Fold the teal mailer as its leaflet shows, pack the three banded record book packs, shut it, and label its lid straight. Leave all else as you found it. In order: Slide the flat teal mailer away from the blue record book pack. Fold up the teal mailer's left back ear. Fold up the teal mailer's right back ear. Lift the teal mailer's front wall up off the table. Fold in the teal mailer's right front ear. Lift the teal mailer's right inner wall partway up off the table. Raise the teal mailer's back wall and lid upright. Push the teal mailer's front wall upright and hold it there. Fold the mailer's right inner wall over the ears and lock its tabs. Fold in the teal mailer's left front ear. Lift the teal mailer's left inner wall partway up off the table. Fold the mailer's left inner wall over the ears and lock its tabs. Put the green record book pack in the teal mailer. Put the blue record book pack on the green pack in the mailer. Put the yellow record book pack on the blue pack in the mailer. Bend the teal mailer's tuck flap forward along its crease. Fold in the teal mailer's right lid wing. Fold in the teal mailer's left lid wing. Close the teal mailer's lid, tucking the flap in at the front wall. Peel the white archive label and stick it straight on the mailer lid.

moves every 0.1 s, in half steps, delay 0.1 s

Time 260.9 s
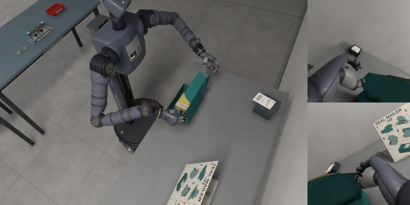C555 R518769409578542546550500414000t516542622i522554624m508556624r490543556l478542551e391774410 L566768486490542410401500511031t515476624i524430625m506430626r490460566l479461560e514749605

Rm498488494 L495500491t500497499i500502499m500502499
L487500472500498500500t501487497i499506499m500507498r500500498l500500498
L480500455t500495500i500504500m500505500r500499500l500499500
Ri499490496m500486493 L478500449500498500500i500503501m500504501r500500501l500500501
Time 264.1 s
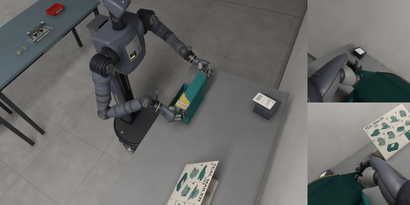C555 R517768411588542524526500403000t516543622i524554624m510556625r490543556l478542551e397785432 L559768476517542411402501481000t513459623i524448625m504445626r490459557l478459552e500775586

R487502531500534500500e517514575 L465506503501464503500i497514493m500519489r499499499
R484504537500530500500t507526486m497480488e509508564 L460508500501468503500
R486506542500526500500e507504550 L456508494500472500500
R491506545500522500500e507502535 L456508490500478500500
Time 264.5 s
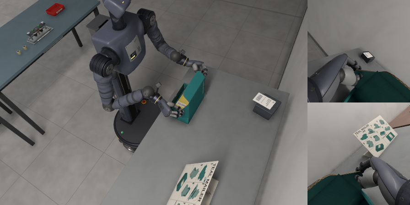C555 R514769415591542501501500400000t516544622i524554624m507557625r490543556l478542551e400789448 L553769477539542418410500457000t513459623i521448625m507446626r490458556l478458551e485785573

R499506544502516501500e512502521 L457508483499484502500
R508506544502514501500e519502511 L462508477499486502500e469510458
R515506543500512500500e527502504 L466506470500488500500m497516491r500499500e484508459
R510508538500508500500t505528485m499484491e519502494 L467510473500492500500e484506470
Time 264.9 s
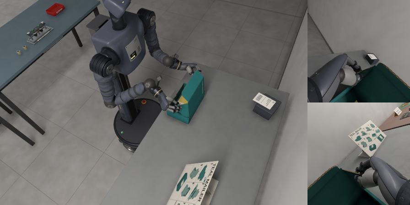C555 R512770423590542488486500401000t517542623i524554624m506554624r490543556l478542551e402789453 L545769475551542425417500444000t515460624i520447625m507448625r490458556l478458551e475788563

R494518530e494500477 L466520488
R481526526e474496472 L462530499
R477532524e463496484 L462536506t502470484i499517492
R479536521e459494493 L468540507
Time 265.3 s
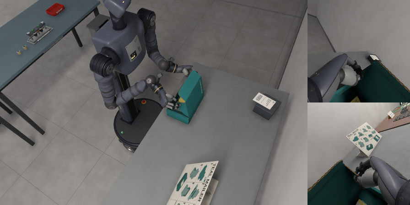C555 R511772429589541482481499402000t519541623i524555624m506554624r490543556l478542551e402789450 L540772475557541428421501438000t516460623i520446625m508446625r490457556l478458551e471789562

R480538519i496483492m499486491 L473544509502508505500t502470485m497519489
R482540514504492502500 L478546509502508505500
R484542510 L482548509502508505500
R488536507501492503500t501518493i497491497m500492496 L486542506502508505500
